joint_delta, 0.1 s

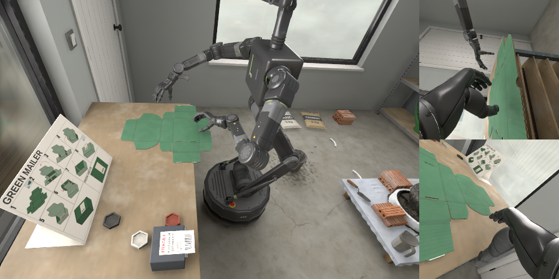R joints 57 54 -76 78 118 -27 -54, 552 -244 845, 19 24 -95, 65 70 30, 96, tips 15 -12 123, 21 104 125, 4 106 125, -13 107 122, -28 104 102. L joints 34 43 -92 126 -41 -51 38, 341 29 846, 76 -2 -65, -26 90 -34, 52, tips 15 -13 125, 21 -80 126, 4 -81 125, -12 -81 122, -27 -83 109. Torso joints 332. Base. Camera 448 1030 1624, -13 -74 -66, -99 10 9

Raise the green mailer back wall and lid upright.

R470465574418571412352500t500500500i500501500m500500500r500500500l500500500 L512471460491475489431501t500500500i500500500m500500500r500500500l500499500 B500500500
